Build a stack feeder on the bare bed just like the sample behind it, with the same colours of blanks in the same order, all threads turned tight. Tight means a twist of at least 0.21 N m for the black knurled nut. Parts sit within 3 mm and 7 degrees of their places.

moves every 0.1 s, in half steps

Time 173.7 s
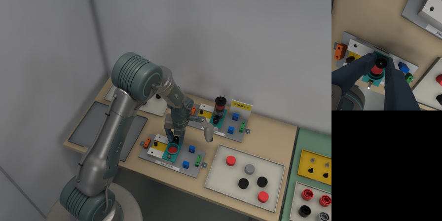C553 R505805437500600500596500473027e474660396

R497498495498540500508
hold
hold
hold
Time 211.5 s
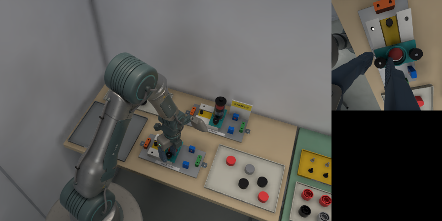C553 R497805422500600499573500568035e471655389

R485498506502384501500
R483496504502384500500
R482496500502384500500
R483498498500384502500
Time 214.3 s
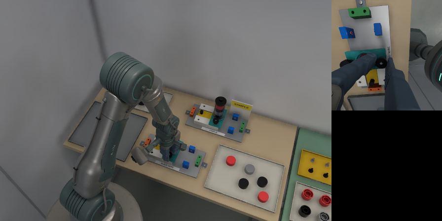C553 R492805416500600499424500435027e469653388

R492496510502624500500
R495496512502624500500
R499496511502624500500
R501496512501624498500
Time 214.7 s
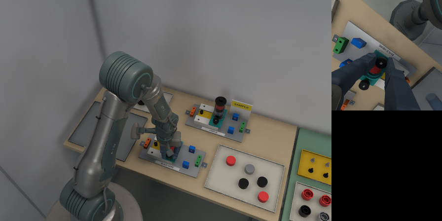C553 R491805419500600499401500516027e468653389

R504496509500624498500
R506496509500624498500
R510496506500624498500
R511496503500624498500
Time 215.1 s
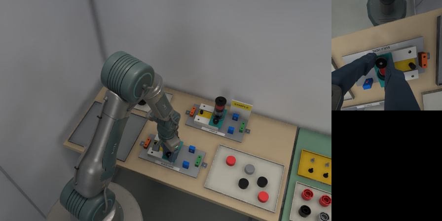C553 R492805422499600500448500585027e469654390

R513496501499624496500
R511496495499624496500
R510496491498620499500
R507496488498606499500
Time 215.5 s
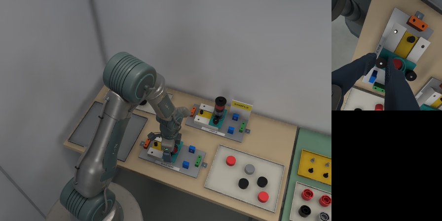C553 R495805422500600501530499595027e470654389

R503496487498590499500
R499496488498572499500
R497496488498560500500
R497496488498552500500
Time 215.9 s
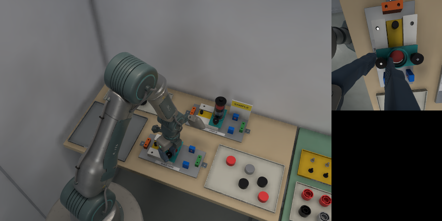C553 R497805421500600501575499567027e471654389

R497496488498550500500
R497496488498548500500
R495496487498550500500
R495498487499550502500
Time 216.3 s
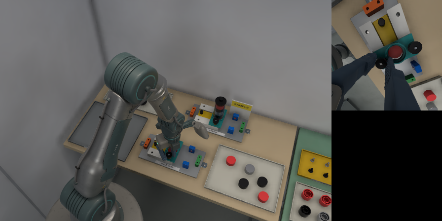C553 R497805420501600501592499538027e471654388

R495498487497550503500
R493498487497550503500
R493498489498546500500
R492498492498530500500
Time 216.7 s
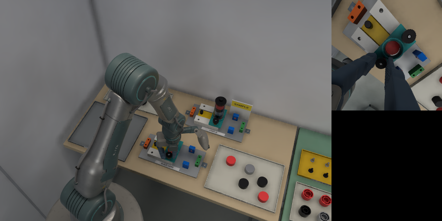C553 R498805419501600501600499506027e471654388

hold
hold
R490498494499502502500
hold
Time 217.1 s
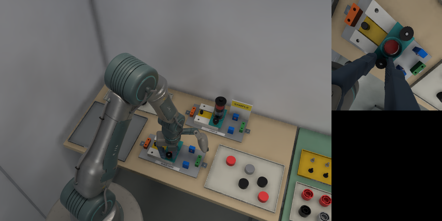C553 R498805419501600500600499501027e471654388

R492498494499508502500
R492498492499522502500
R492498492499536502500
R490498492499540502500
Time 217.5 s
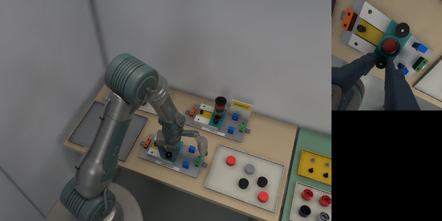C553 R498805419501600500599499484027e471654388

R490498492499540502500
R490498492499538502500
R490498492500532500500
hold
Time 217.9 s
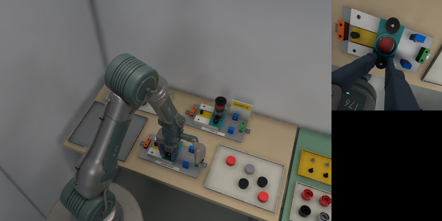C553 R497805418501600501592499462027e471654387

R491498496499506502500
hold
hold
R493498496500500502510
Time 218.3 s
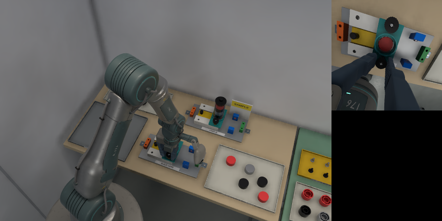C553 R497805418501600500592499461026e471654387

R497498495500500502507
R497496495
R499490496
R501474498500498500500
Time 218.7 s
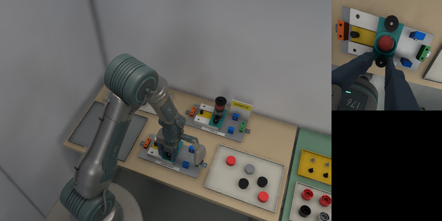C553 R497804417500600500592500461034e471654387

R508462500
R529464499500496500500
R556474501500494498517
R589486501500490498500
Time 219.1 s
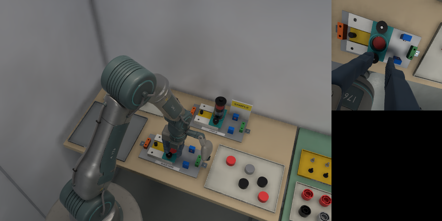C553 R505798417501600500593499464034e471651383

R611492499499488496500
R628500499499486496500
R634502500499484494500
R638506499499484494500
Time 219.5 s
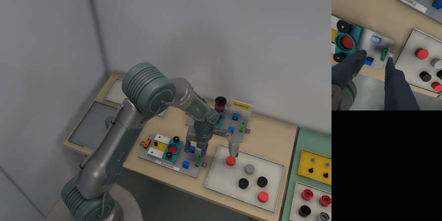C553 R531798417503600499597497474051e482657382

R638508499500484492500
R634512500500484492500
R626516500498484492500
R603524501499488494500
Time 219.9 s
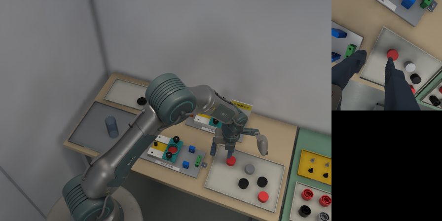C553 R555800417505600499598494483051e496667382

R579532501499492496500
R544536502501494496500
R518534500
R502520500
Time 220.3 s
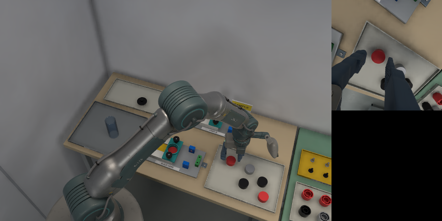C553 R566808417507600499599493488051e503676383

hold
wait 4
R496498499
hold
R496496501
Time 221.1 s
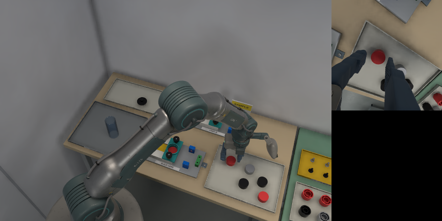C553 R566809417508600499599492488051e504676384

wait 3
R498498499
hold
hold
R498510499
R498524499
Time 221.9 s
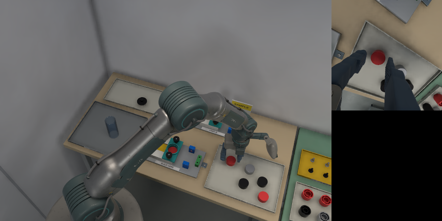C553 R566810417508600499599492488051e504677384

R496530499
R494520499
R492510500
R494502499500500498460
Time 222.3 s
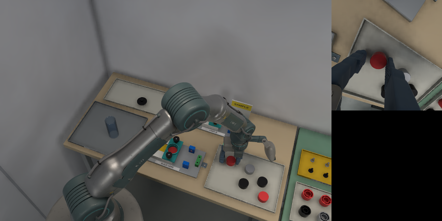C553 R566815417508600499599492488051e505679385

R498498499500500500460
R498496499500500500460
R498496499500500500461
R498492500
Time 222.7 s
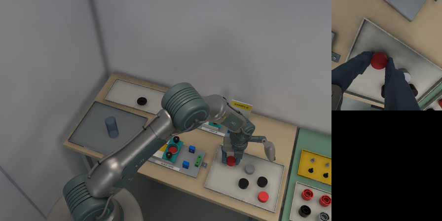C553 R566815417508600499599492488038e505679385

R496474501500498500500
R490456502
R472444503500496500500
R449444509500494500500
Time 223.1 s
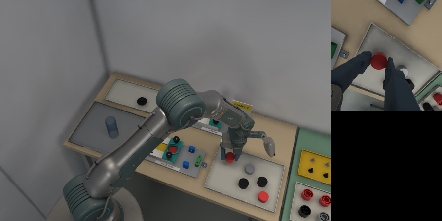C553 R562807418508600499599492490038e502674384

R419452514500490500500
R394460520498488500500
R378468522498486500500
R371474521500484502500
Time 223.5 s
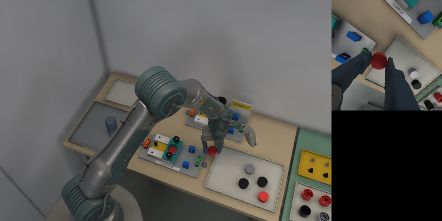C553 R541799422509600499600491499038e489663385

R371478521500484502500
R371482521500484502500
R374488523499486502500
R382494521500488502500
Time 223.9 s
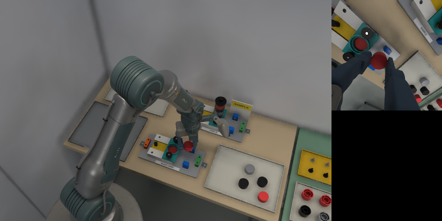C553 R516796427509600500599491509038e475655386

R401502516500490502500
R425510512500492502500
R457520509
R480524503500498502500
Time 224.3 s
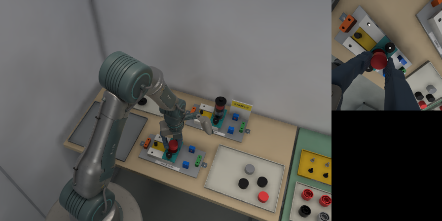C553 R503799429508600500599492514038e468653389

R494518499
hold
hold
hold
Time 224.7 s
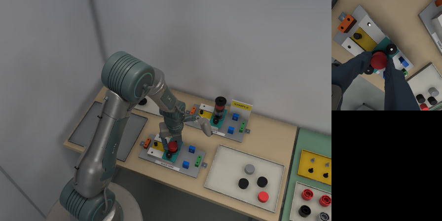C553 R503801429508600501599492514038e469654390

hold
hold
R500498498
R501498498
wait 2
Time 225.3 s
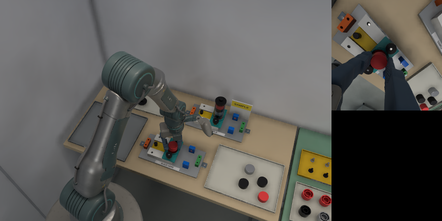C553 R503801429508600501599492514038e469655390

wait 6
R498500499500500502500
R495502497
R497506497501500504500
R497508497
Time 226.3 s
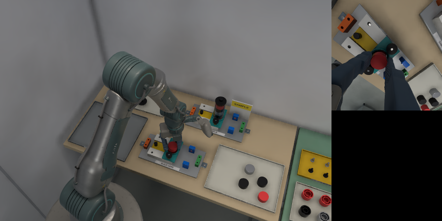C553 R503802429507600501599493514038e470655391

R500508498
R498508499
R498508499
R498508499
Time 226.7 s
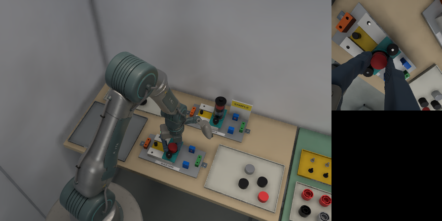C553 R503804429506600501599494514038e471656392

R500504500
hold
R500498498
hold
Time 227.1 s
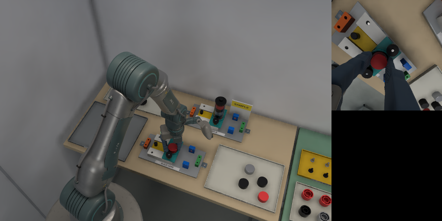C553 R503805429506600501599494514038e472657392

hold
R498498499500500500510
R498498499500500500507
hold
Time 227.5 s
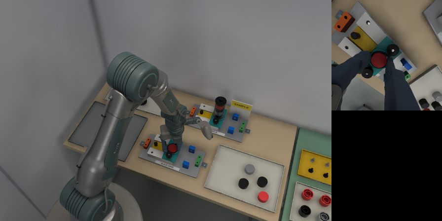C553 R503805429506600501599494514048e472657392

hold
hold
R500494500
R502488500
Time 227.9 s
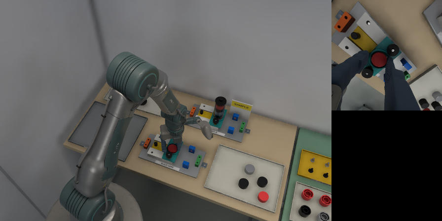C553 R503805429506600501599494514045e471657392

R507474496
R516460490
R538456480
R562462468499500502505
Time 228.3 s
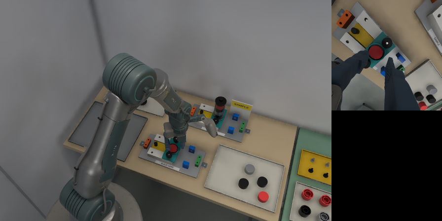C553 R508798426506600501599494514045e470653387

R590474455
R608482447499500502500
R615488441
R617494438500500502500
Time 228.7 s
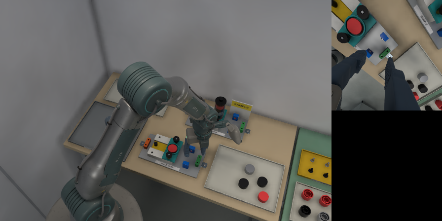C553 R530795416503600501599496514050e480655380

R617498440
R619502440498500500500
R619504440498500500500
R617508440498500500500
